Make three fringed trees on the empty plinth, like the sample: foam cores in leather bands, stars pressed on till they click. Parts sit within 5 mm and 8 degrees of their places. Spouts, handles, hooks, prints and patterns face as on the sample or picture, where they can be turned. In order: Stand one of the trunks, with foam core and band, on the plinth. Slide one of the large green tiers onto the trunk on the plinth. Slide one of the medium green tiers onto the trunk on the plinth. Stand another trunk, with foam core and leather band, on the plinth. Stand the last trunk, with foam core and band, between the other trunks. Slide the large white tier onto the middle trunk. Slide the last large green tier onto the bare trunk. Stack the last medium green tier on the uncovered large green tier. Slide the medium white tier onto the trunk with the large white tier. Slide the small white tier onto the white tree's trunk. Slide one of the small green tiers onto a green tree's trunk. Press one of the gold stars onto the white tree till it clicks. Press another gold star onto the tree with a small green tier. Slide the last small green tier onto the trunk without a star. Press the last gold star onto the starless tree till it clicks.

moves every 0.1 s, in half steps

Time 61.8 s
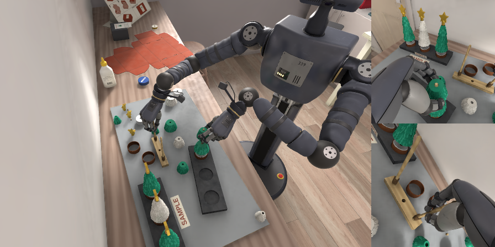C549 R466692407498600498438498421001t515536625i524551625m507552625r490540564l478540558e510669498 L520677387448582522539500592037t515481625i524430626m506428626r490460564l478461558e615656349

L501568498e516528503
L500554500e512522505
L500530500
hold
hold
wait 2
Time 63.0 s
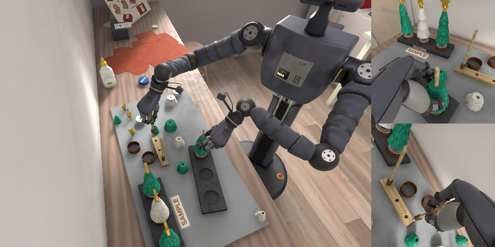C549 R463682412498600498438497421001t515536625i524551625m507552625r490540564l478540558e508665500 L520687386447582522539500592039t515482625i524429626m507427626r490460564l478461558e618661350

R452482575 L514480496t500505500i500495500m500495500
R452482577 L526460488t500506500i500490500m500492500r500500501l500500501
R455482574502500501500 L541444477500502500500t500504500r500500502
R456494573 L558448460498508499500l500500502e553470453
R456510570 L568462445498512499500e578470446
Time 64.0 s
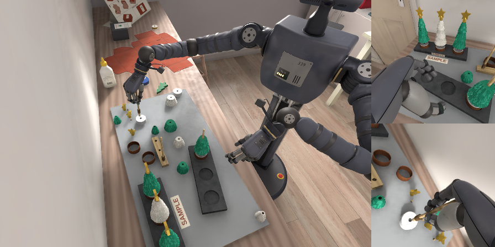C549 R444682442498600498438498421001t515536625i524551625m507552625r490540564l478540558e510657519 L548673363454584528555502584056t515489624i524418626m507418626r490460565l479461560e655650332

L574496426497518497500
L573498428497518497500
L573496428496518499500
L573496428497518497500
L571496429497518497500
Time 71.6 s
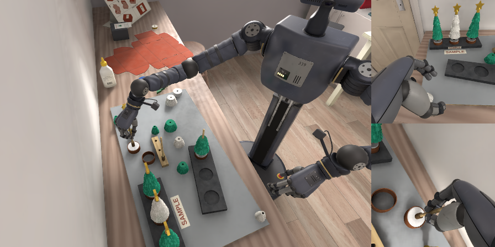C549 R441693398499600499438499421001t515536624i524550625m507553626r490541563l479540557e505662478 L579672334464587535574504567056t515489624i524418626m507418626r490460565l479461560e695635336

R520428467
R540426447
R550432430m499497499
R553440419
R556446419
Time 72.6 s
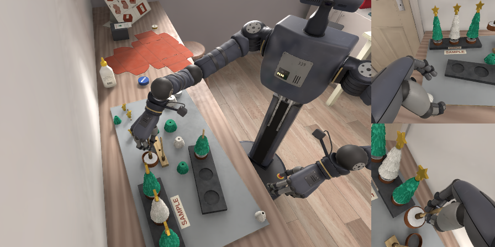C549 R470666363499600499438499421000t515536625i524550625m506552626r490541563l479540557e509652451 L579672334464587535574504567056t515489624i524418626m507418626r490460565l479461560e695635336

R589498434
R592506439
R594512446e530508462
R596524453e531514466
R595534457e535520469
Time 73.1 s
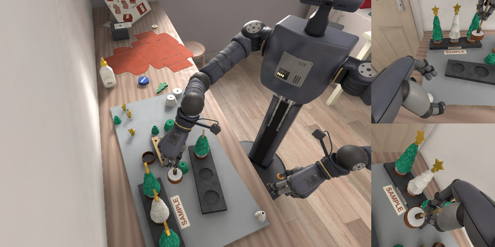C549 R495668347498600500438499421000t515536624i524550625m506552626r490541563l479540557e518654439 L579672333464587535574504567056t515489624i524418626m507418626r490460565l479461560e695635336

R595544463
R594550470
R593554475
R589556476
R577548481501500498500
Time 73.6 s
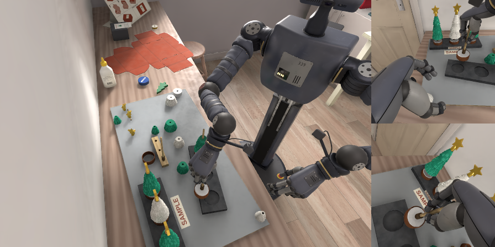C549 R520682338498600500438499421000t515536625i524550625m506552626r490541563l479540557e528663433 L578672333464587535574504567056t515489624i524418626m507418626r490460565l479461560e695635336

R559538487
R532520493
R510508498
hold
hold
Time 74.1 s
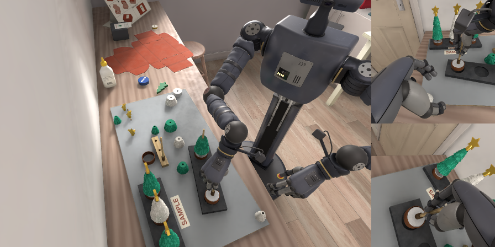C549 R528687337499600500438500421000t515536625i524550625m506552626r490541563l479540557e533665432 L578672333464587535574504567056t515489624i524418626m507418626r490460565l479461560e695635336

hold
hold
R502502504
R503506505
R502514504
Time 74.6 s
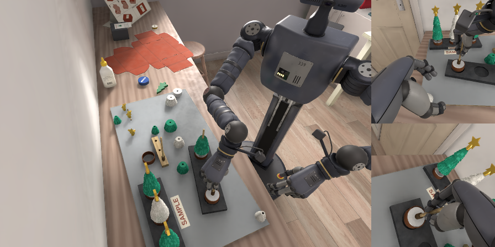C549 R528688337499600500438500421000t515536625i524550625m506552626r490541563l479540557e533666432 L578672333464587535574504567056t515489624i524418626m507418626r490460565l479461560e695635336

R502518501
R500518500
R500514500
R499508502
hold
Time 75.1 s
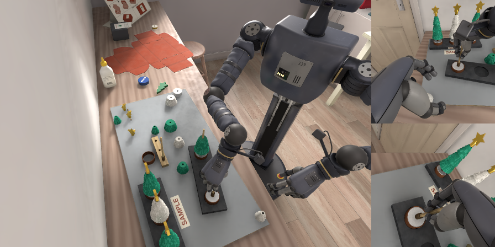C549 R528691337499600500438500421000t515536625i524550625m506552626r490541563l479540557e533668433 L579672333464587535574504567056t515489624i524418626m507418626r490460565l479461560e695635336

hold
hold
R500498500t499501500m500499500
R500496500t499500500m500501500
R500490500t500498500i500502500m500502500
R500482500t500497500i500503500m500503500
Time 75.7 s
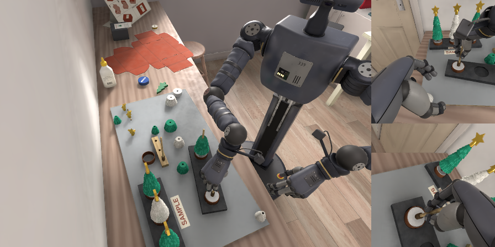C549 R528690337499600500438500421002t515535625i524550625m506553626r490541563l479540557e533667433 L578672333464587535574504567056t515489624i524418626m507418626r490460565l479461560e695635336

R500468500t500496500i500505500m500504500
R502460501t500493500i500511500m500510500r500500501l500500501
R502470501t500489499i500516500m500514499r500500502
R500488500t500493499l500500502
Rt500496500
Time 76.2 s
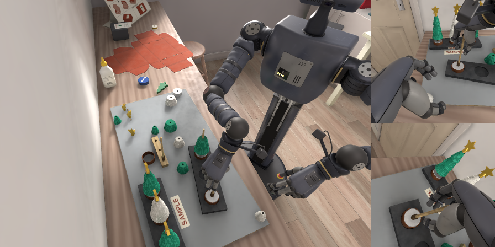C549 R528683337499600500438500421027t515525624i524566625m506567625r490541565l479540558e532665431 L579672333464587535574504567056t515489624i524418626m507418626r490460565l479461560e695635336

Rr500499501
R500492500t500498500i500503500m500503500l500499501
R499458502
R492422506e482460487
R469420526e464462506
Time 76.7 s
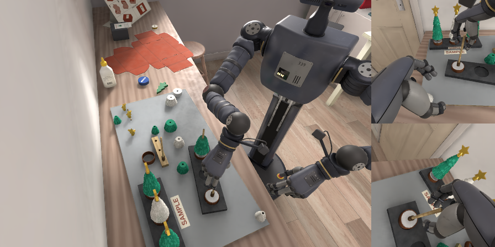C549 R527675338499600500438500421034t515522624i524571625m506571625r490540566l479539560e531660430 L578672333464587535574504567056t515489624i524418626m507418626r490460565l479461560e695635336

R443440548499500502500e442468534
R421468564e428478559
R413488573e433492572
R412498575e446504575
R415498572
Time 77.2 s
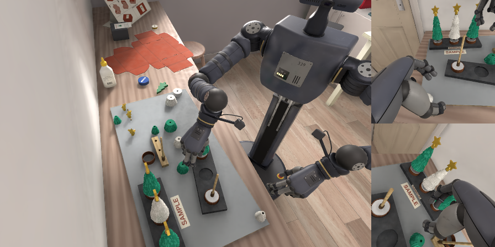C549 R508667354498600499438498421034t515522624i524571625m506571625r490540566l479539560e515656445 L578672334464587535574504567056t515489624i524418626m507418626r490460565l479461560e695635336

R415498572
R413500573500500500500
R412498572
R416498570498500499500
R427498561
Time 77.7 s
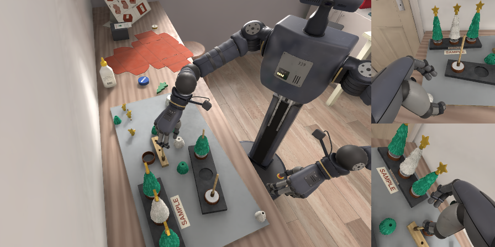C549 R485666373499600499438498421034t515522624i524571625m506571625r490540566l479539560e506657463 L578672334464587535574504567056t515489624i524418626m507418626r490460565l479461560e695635336

R444500547499500502500
R471500525
R491498508
hold
hold
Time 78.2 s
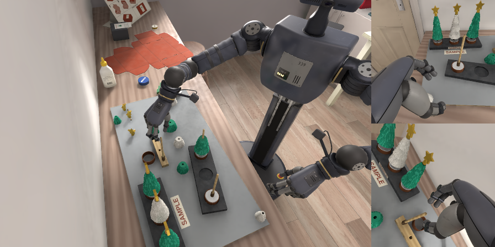C549 R477666380498600498438497421034t515522624i524571625m506571625r490540566l479539560e505657469 L579672333464587535574504567056t515489624i524418626m507418626r490460565l479461560e695635336

R500546500t500504500i500497500m500496500
R502592501t500505500i500496500
R502612501m500495500e518544528
R500598500t500504500i500496500m500495500e516536524
R500572500t500503500i500496500
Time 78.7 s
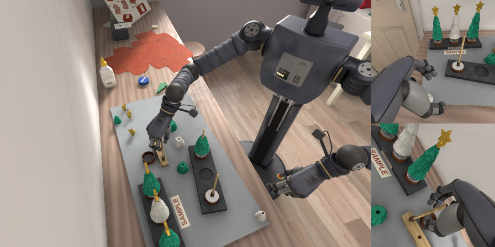C549 R477686380498600498438497421024t515527624i524567625m506566625r490540566l479539560e508665474 L578672334464587535574504567056t515489624i524418626m507418626r490460565l479461560e695635336

R500544500t500503500i500496500m500495500
R503518500t500503500i500496500m500495500
Rt500503500i500496500m500495500
R500498500t500503500i500496500m500495500
Rt500503500i500496500m500495500
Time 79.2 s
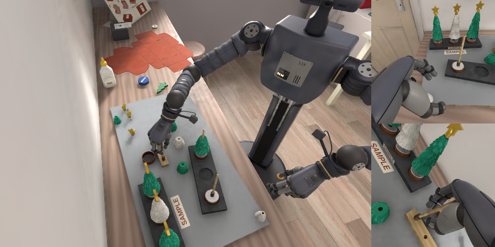C549 R478692380498600498438497421013t515532624i524561625m506559625r490540566l479539560e509668475 L578672333464587535574504567056t515489624i524418626m507418626r490460565l479461560e695635336

Rt500503500i500496500m500495500
R500500500t500504500i500496500m500495500
Rt500504500i500495500m500495500
Rt500504500i500495500
R500496500t500504500i500495500
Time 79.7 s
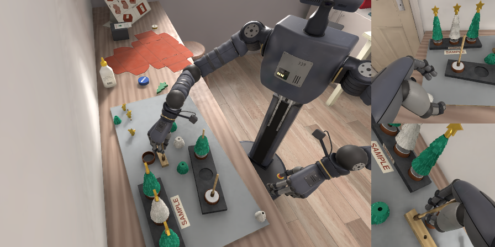C549 R477692380498600498438497421002t515536624i524554625m506552626r490540566l479539560e509668475 L578672333464587535574504567056t515489624i524418626m507418626r490460565l479461560e695635336

R500472500t500501499i500500499m500499499
R500452500t500501499r500501499l500501499
R500462500r500501498l500501498
R502486501t500502500i500499501m500498500
Ri500499501
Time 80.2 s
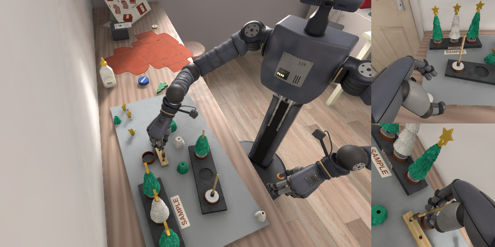C549 R478685379498600498438497421001t516537624i524554625m506551625r490541564l478540558e508665474 L579672333464587535574504567056t515489624i524418626m507418626r490460565l479461560e695635336

hold
Ri499499499
Ri499499499m500498499r500500499
Re505506494
R500498500i500499500e517522483
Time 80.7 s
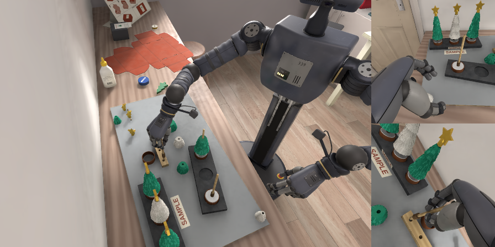C549 R478685380498600498438497421000t516537624i523553625m506551626r490541563l478540558e508666474 L578672333464587535574504567056t515489624i524418626m507418626r490460565l479461560e695635336

Re528534474
Re533538471
Re535536469
Re529528472
R500502500
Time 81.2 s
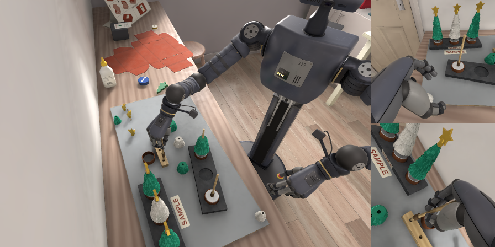C549 R478685380499600498438497421000t516537624i524553625m506550626r490541563l478540558e516675467 L579672333464587535574504567056t515489624i524418626m507418626r490460565l479461560e695635336

hold
hold
hold
hold
R504478535500498500500
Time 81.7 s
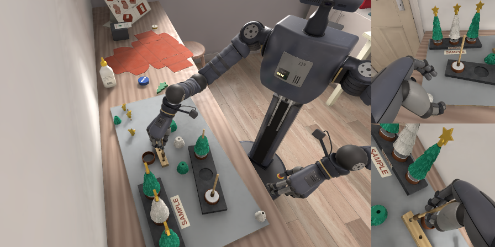C549 R477685380498600498438497421000t516537624i524553625m506550626r490541563l478540558e517675466 L578672334464587535574504567056t515489624i524418626m507418626r490460565l479461560e695635336

R508460570500496500500
R510462596500494500500
R512474605500494500500
R511482610501494498500
R511482607501492498500
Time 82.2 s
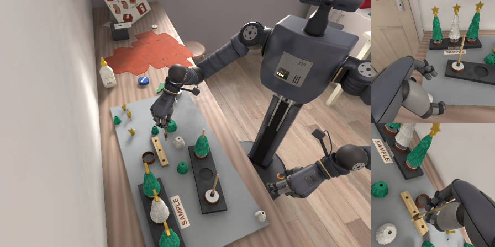C549 R480677403498600498442497419000t516537624i524553625m506550626r490541563l478540558e515677486 L578672334464587535574504567056t515489624i524418626m507418626r490460565l479461560e695635336

R512482605501492498500
R512484608501492498500
R512486608500494500500
R512486608502494501500e528498587
R512486608503492500500e533500581
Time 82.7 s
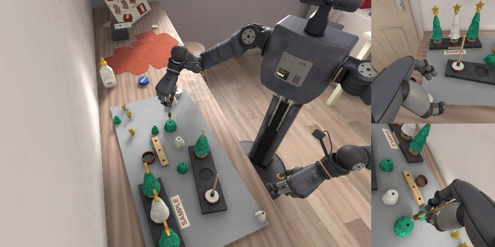C549 R483673431498600497447497415000t516537624i524553625m506550626r490541563l478540558e519676510 L578672334464587535574504567056t515489624i524418626m507418626r490460565l479461560e695635336

R512488608501492498500e538502575
R512492608501494498500e546508566
R512496608501494498500e554514554
R512504608503492500500e559516551
R512514608503492500500e564506560
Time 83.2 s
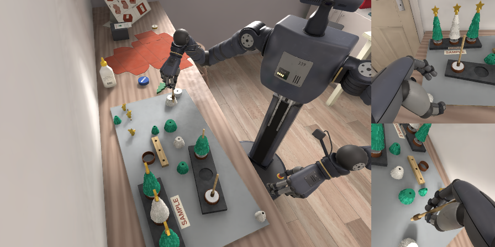C549 R487672460498600498453497412000t516537624i524553625m506550626r490541563l478540558e532679527 L578672333464587535574504567056t515489624i524418626m507418626r490460565l479461560e695635336

R511520607501492498500e570506560
R512526605500492500500e574500558
R511532604502494501500e573504547
R511534601503494500500e568506532
R509530584501494498500e559494532
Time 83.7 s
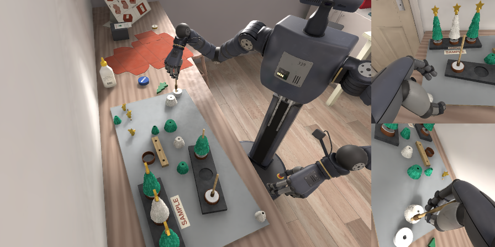C549 R490679487498600498458497409000t516537624i524553625m506550626r490541563l478540558e552681540 L579672334464587535574504567056t515489624i524418626m507418626r490460565l479461560e695635336

R508524565e546486532
R504512535
R501504511
hold
hold
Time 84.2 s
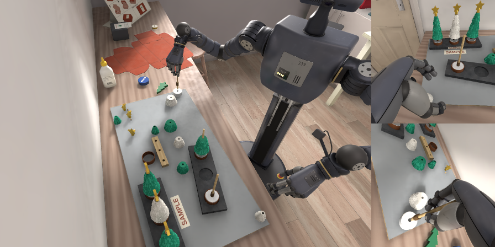C549 R491682496498600498460497408000t516537624i524553625m506550626r490541563l478540558e558679544 L578672334464587535574504567056t515489624i524418626m507418626r490460565l479461560e695635336

R500510500
R500518500500498500500
R500522500
R500520500
R500524500
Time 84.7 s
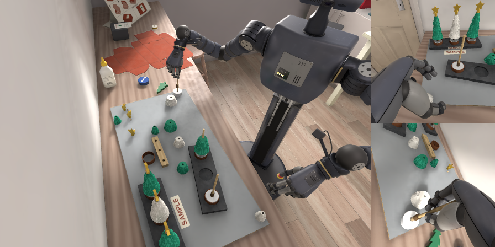C549 R491687496498600498461497408000t516537624i524553625m506550625r490541563l478540558e561681543 L578672334464587535574504567056t515489624i524418626m507418626r490460565l479461560e695635336

R500528500
R500534500
R500540500
R500544500
R500544500
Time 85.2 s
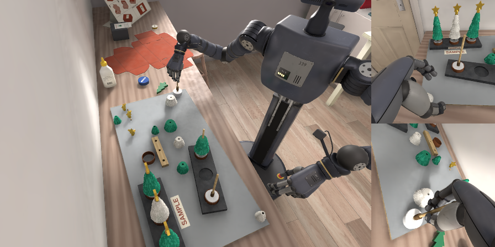C549 R491693496497600498461497408000t515536624i524553625m506549624r490541563l478540558e563683542 L579672333464587535574504567056t515489624i524418626m507418626r490460565l479461560e695635336

R499532502
hold
R499522502
R499522502
R499518502
R499500502
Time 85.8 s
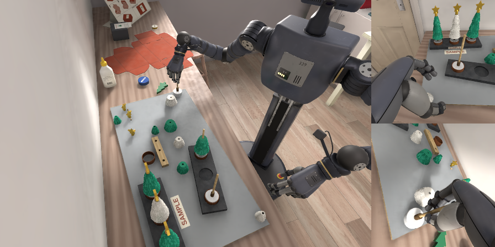C549 R491694496497600499461498408000t515536625i524553625m506548624r490541563l478540558e564683542 L579672333464587535574504567056t515489624i524418626m507418626r490460565l479461560e695635336

R499474502
R500442500
R500420494
R495422469
R484436442
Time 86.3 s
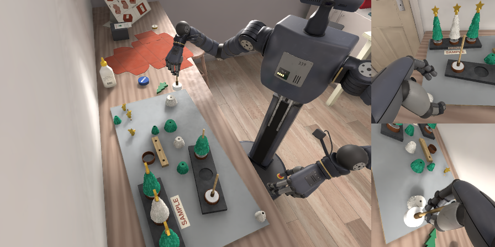C549 R490678492498600498461497408000t515536625i524553625m506549625r490541563l478540558e555678544 L579672334464587535574504567056t515489624i524418626m507418626r490460565l479461560e695635336

R477460417502500501500
R473480403
R472490397
R474492396
R474494396
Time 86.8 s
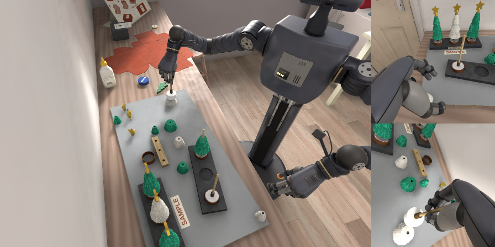C549 R483673466498600499461499408000t515536625i524553625m506549625r490541563l478540558e536669541 L579672334464587535574504567056t515489624i524418626m507418626r490460565l479461560e695635336

R472498394
R472500394
R471502396
R473502403e435454452
R473504408e447490433
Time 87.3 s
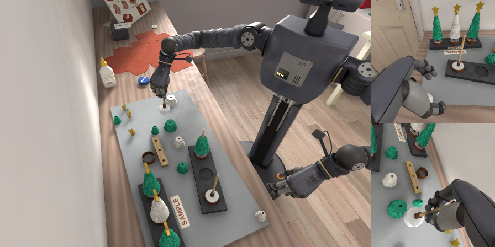C549 R475673439498600500460499408000t515536625i524553625m506549625r490541563l478540558e516653532 L578672334464587535574504567056t515489624i524418626m507418626r490460565l479461560e695635336

R474506404e456526410
R472508397497500503500
R473510393
R473512393
R475518394
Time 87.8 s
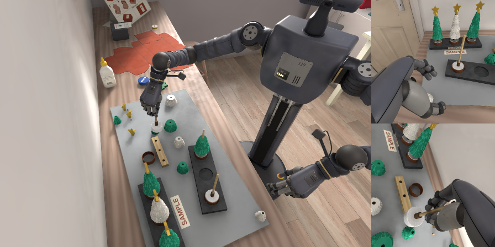C549 R468676412497600499460498408000t515536625i524553625m506549625r490541563l478540558e506660505 L578672333464587535574504567056t515489624i524418626m507418626r490460565l479461560e695635336

R475524397
R475530397500500503500
R474534398
R479530411
R483526428
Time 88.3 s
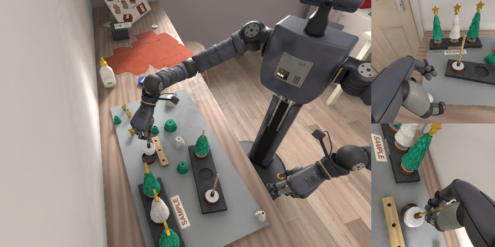C549 R461684387496600500460498408000t515536625i524553625m506549625r490541563l478540558e505662478 L578672333464587535574504567056t515489624i524418626m507418626r490460565l479461560e695635336

R490516457
R496508483
hold
hold
hold
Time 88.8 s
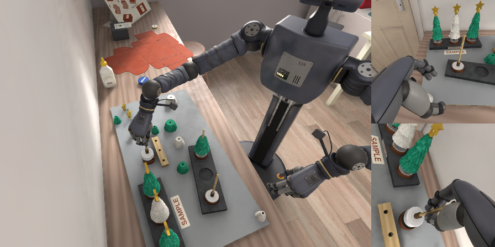C549 R460685384496600499460498408000t515536625i524553625m506549625r490541563l478540558e506662473 L578672334464587535574504567056t515489624i524418626m507418626r490460565l479461560e695635336

R502506501
R500512503
R499516504
R500518503
R502524501
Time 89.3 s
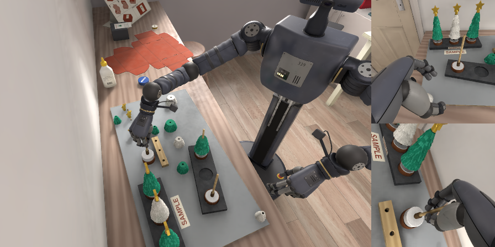C549 R460689384496600499460498408000t515536625i524553625m506549625r490541563l478540558e507663474 L578672334464587535574504567056t515489624i524418626m507418626r490460565l479461560e695635336

R500528500
R500530500
R500532500
R500532500
R500530500
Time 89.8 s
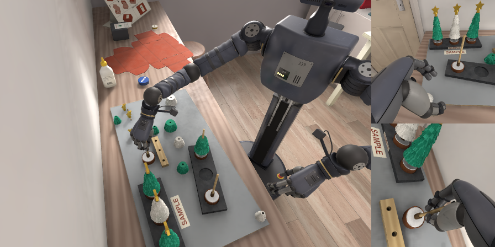C549 R460694384495600498460497408000t515536625i524553625m506549625r490541563l478540558e508665474 L579672334464587535574504567056t515489624i524418626m507418626r490460565l479461560e695635336

R502532501
R499532502
hold
hold
hold
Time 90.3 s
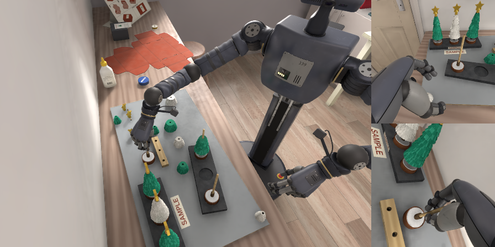C549 R460694384495600498460496408000t515536625i524553625m506549625r490541563l478540558e508666474 L579672334464587535574504567056t515489624i524418626m507418626r490460565l479461560e695635336

hold
hold
R499504502
R502476501
R512454495i500499500l501500499
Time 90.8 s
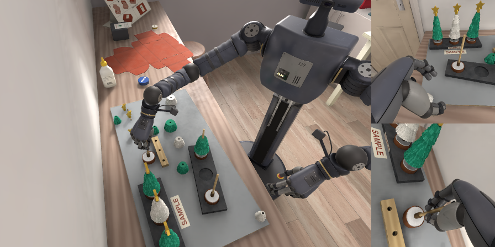C549 R460691384496600500460498408000t515536625i524553626m506550625r490541563l478540558e508665474 L578672333464587535574503567056t515489624i524418626m507418626r490460565l479461560e695635336

R533440489
R567448481
R591462470t500503499i499498499m500499499
R599472464
R599476464503500500500
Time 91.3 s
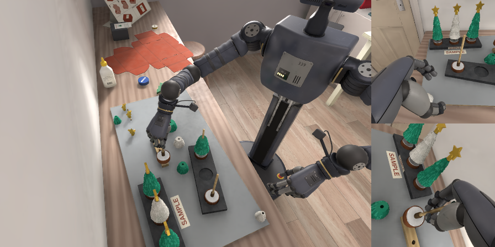C549 R481680377495600499460498408000t515537624i523553625m506550625r491541563l479540557e508665471 L579672333464587535574504567056t515489624i524418626m507418626r490460565l479461560e695635336

R601478465
R604480465
R604490465
R602504464
R598524466
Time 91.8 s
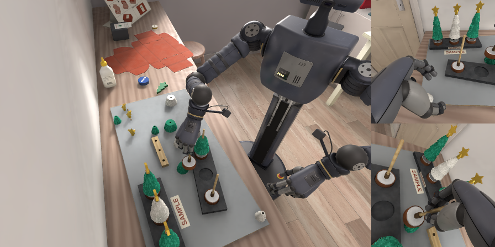C549 R511679366495600500460498408000t515537624i523553625m506550625r491541563l479540557e515670459 L579672333464587535574504567056t515489624i524418626m507418626r490460565l479461560e695635336

R591538468503500500500
R577542474
R558536481
R530520489
hold
